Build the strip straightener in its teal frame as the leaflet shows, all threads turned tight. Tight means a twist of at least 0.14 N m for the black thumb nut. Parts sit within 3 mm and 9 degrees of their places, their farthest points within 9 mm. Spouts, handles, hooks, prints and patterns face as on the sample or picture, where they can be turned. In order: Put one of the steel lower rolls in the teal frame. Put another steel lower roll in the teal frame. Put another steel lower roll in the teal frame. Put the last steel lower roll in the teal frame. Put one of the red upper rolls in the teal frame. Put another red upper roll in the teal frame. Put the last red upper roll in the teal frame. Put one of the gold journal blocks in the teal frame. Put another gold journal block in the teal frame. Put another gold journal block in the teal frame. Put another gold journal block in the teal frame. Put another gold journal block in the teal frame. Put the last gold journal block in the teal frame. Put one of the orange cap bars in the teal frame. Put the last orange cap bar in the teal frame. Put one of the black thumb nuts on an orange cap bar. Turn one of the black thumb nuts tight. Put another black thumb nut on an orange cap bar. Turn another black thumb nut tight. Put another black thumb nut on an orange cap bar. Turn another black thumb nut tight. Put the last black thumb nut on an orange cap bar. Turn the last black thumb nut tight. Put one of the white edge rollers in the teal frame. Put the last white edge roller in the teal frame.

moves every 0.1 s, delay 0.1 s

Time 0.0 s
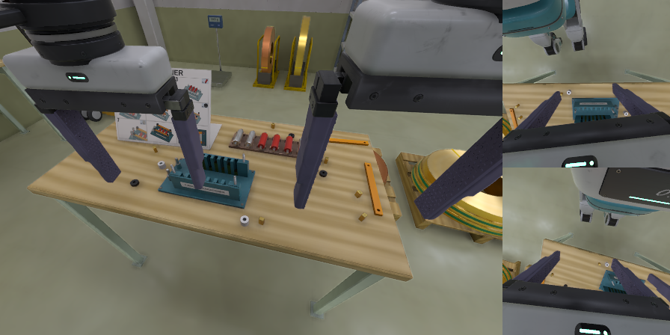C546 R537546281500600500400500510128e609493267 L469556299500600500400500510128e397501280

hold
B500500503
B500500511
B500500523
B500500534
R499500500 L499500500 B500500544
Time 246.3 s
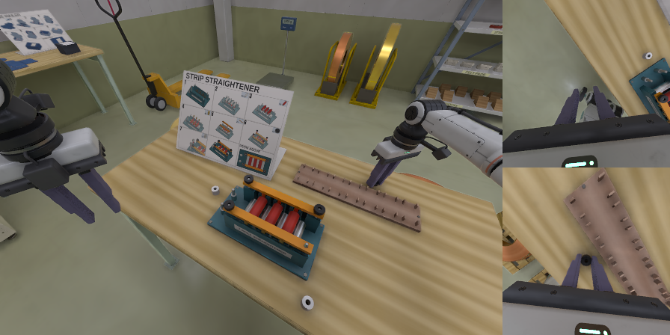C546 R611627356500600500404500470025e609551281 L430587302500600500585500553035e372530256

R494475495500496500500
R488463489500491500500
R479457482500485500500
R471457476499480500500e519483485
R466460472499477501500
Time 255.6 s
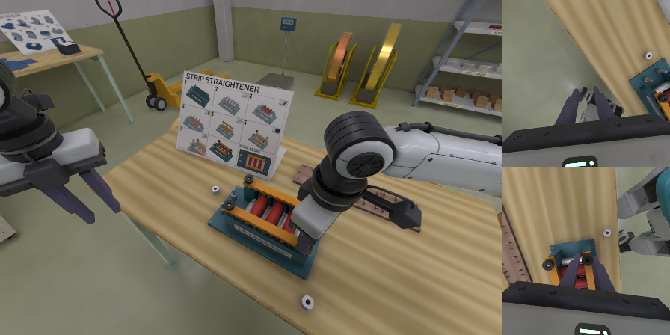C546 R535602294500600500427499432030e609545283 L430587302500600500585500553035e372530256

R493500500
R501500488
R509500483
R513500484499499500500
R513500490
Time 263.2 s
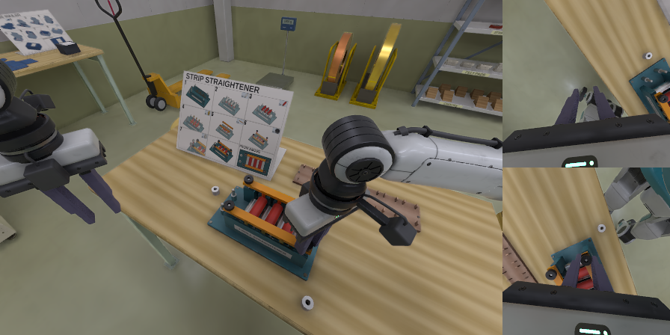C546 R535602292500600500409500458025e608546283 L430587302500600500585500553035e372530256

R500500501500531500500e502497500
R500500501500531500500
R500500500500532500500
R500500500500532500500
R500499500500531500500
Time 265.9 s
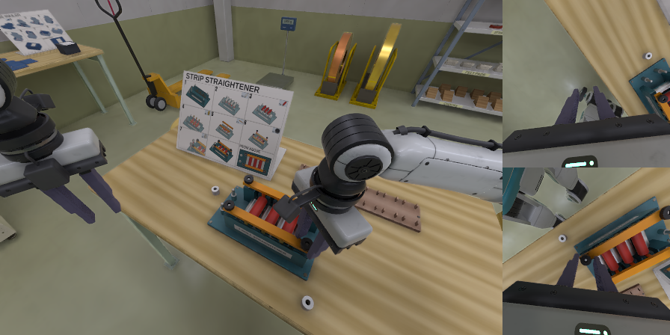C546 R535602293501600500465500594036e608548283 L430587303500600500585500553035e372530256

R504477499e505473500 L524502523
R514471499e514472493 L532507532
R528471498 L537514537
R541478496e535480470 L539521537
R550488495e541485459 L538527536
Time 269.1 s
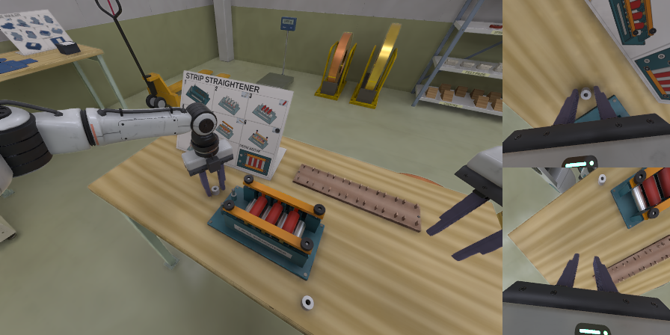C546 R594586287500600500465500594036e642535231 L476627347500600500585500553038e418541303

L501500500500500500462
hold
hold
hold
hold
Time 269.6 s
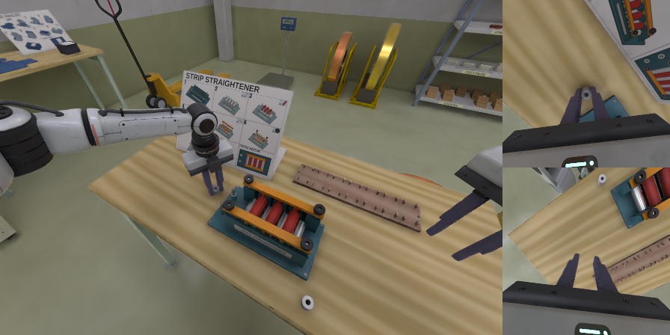C546 R594586287500600500465500594036e642535231 L476627348500600500585500553022e418541303

hold
L500497500
L500493499
L502484498500499500500e500489501
L504476497500498500500
L509469495500495500500
L514465492500493500500
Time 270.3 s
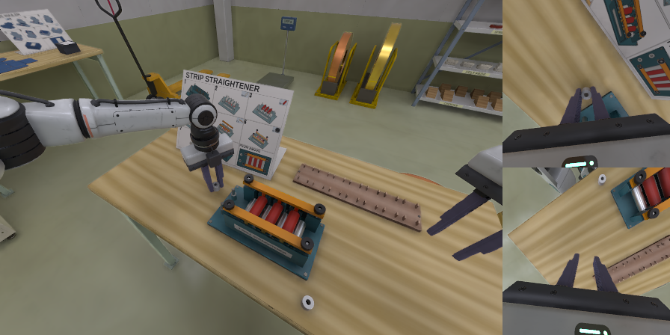C546 R594586287500600500465500594036e642535231 L477620347500600500584500554022e418537303

L518465490499492500500
L519469489499491500500
L519482489500491500500
L517497490500492500500e510495503
L515510492500493500500e511502504
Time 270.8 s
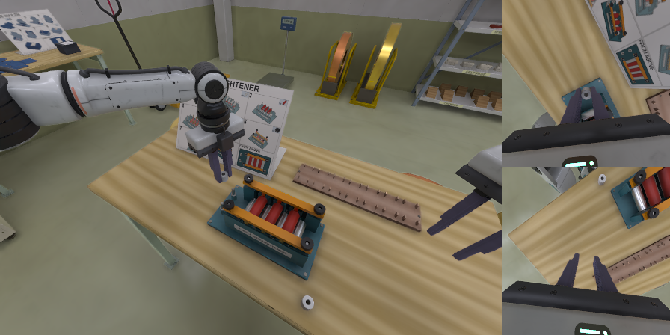C546 R594586287500600500465500594036e642535231 L486603341500600500575500566022e421529304

L512518494500494500500e509505503
L507516496e506505502
L503507498e500504500
L501503499
hold
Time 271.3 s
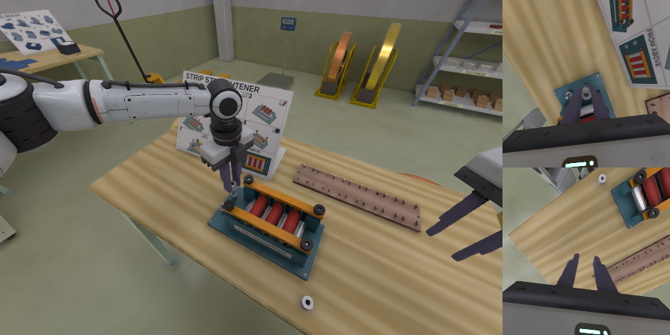C546 R594587287500600500465500594036e642535231 L492610338500600500569500572022e425532306

L500501500500499500500
hold
hold
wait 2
L500500501
hold
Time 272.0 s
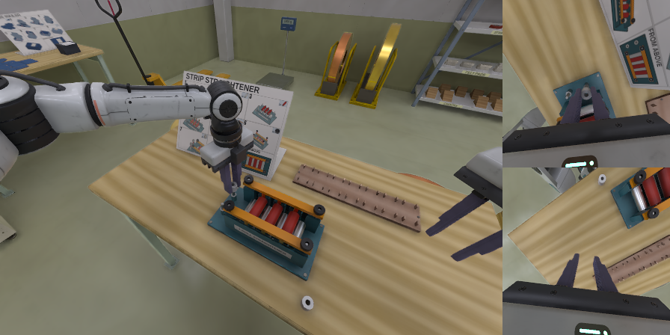C546 R594587287500600500465500594036e642535231 L492611338500600500568500573022e425532306

L500502501
L499503501
L499503500
L500504500
L500505500
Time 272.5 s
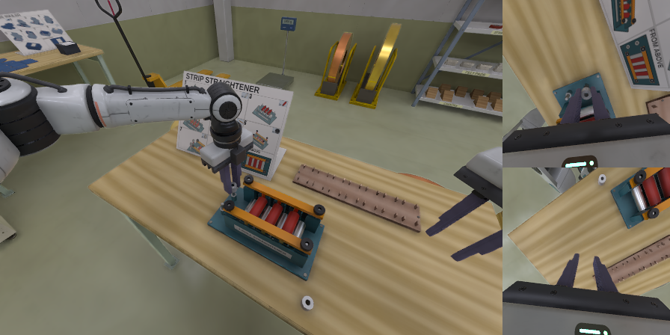C546 R594587287500600500465500594036e642535231 L492612339500600500568500573022e425533306

L500505500
L500505500
L500506500
L500506500
L500505500
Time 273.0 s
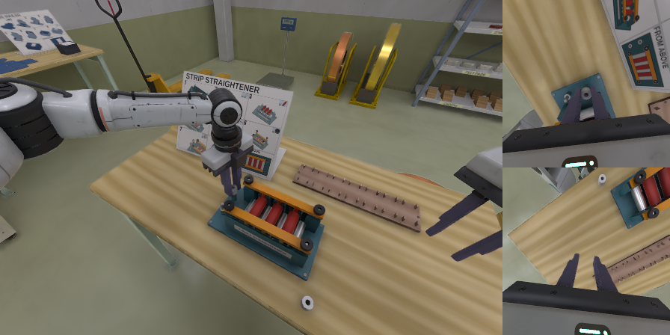C546 R594587287500600500465500594036e642535231 L492615339500600500568500573022e425534306

L500505500
L500506500
L500506500500500500510
L500504500500500500509
hold
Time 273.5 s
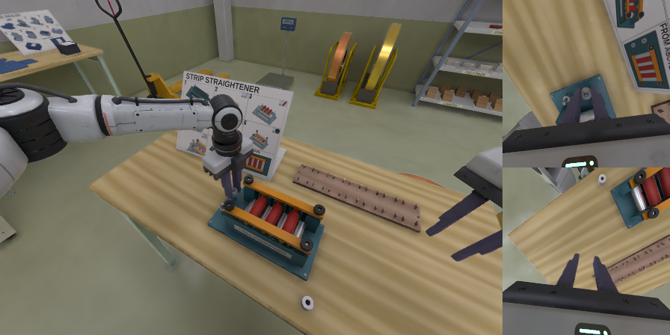C546 R594587287500600500465500594036e642535231 L492618339500600500568500573022e426536306

hold
hold
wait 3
R496500500500498500500 L500496500
R490500500500495500500 L500491500
R477502499500489500500 L500478500
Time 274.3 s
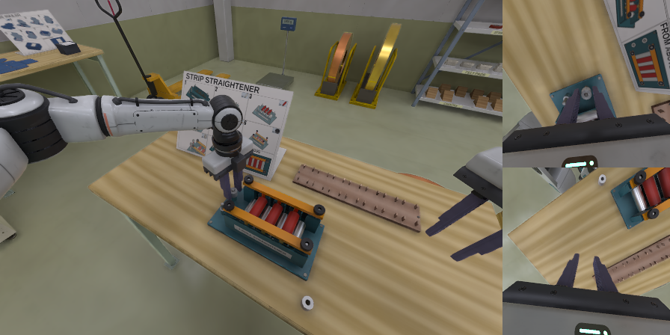C546 R593587287500600500464500593036e642535231 L492618339500600500568500573031e426536306

R465506497500483500500 L499465500e496481498
R455514494500478500500 L495455498e492475496
R451521492500476500500 L488452495e487477494
R451526490500477500500 L475456490499500500500e475480489
R452529488500478501500 L463465484e463484483
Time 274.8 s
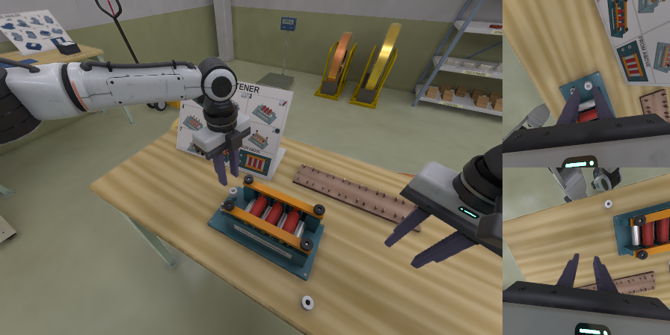C546 R573592284501600500435500576036e637537247 L489598338500600501568500573031e422526304

R453529486500478501500 L454478481e458491479
R454529484500478500500e471516542 L450490479e454498474
R455530483500479500500e466518541 L447497478e453503469
R457529482500480501500e463521536 L446500477e455505466
R464526484500483501500 L446500477
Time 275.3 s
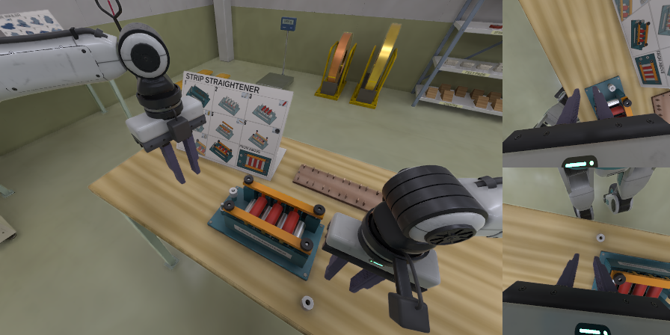C546 R548609276501600500409501543036e622546271 L464587327501600500568499573031e398522291

R474523488500488501500 L447500477
R486515493500494501500 L447501477
R496506497 L447501478
R500502500 L447500478
R500501500500500500500 L448500478
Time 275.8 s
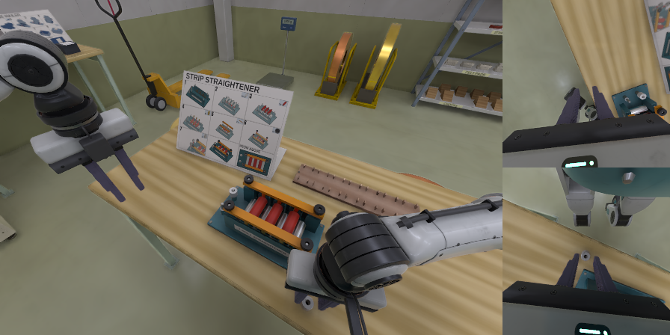C546 R536619271500600500403500524036e610554280 L435587315501600500568499573031e377528267

R500501500 L452500480
L459500483
L474500489
L487500494
L495500498
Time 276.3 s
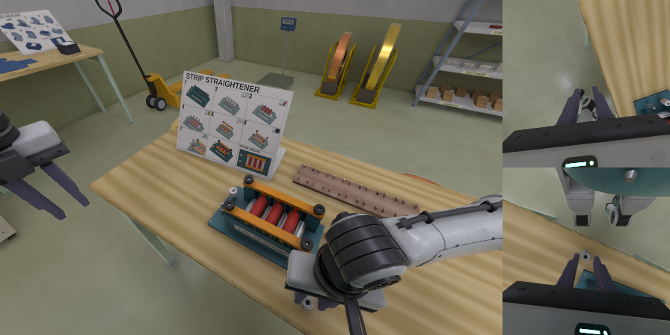C546 R536619271500600500403500524036e610554280 L411587305501600500568499573031e369534245

hold
hold
hold
R500504500
R500509500
R500513500
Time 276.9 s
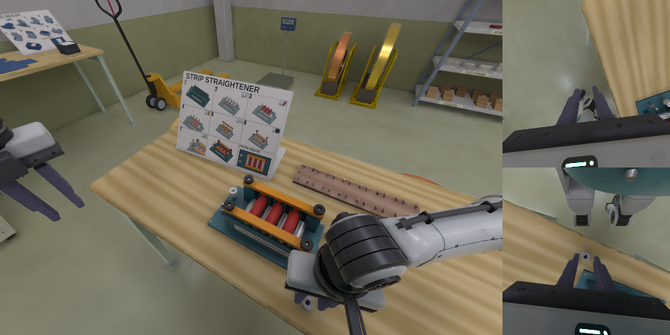C546 R536620271500600500403500524036e610554280 L410587304500600500568500573031e369534244

R501514499
R501511499
R500507500
hold
R500501500
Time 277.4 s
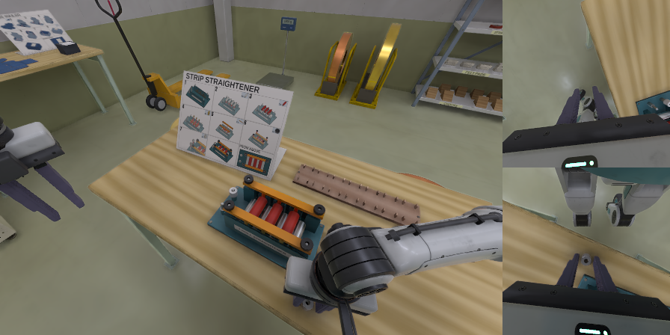C546 R536626271500600500403500524036e611558278 L410587304500600500568500573031e368534244

R500500500500500500464
hold
hold
hold
hold
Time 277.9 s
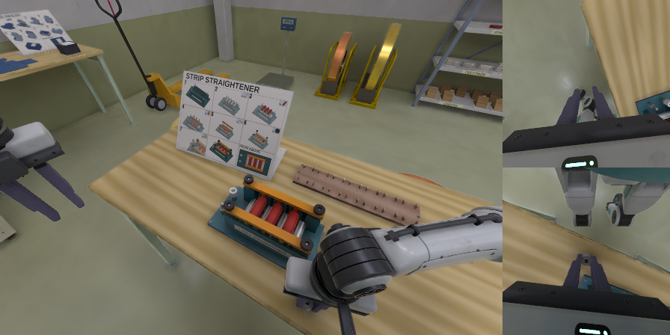C546 R536626271500600500403500524022e611558278 L410587304500600500568500573031e368534244

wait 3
R500496500
R499490501500499500500
R495477506500497500500
R489464512500494500500
R481458520500489500500
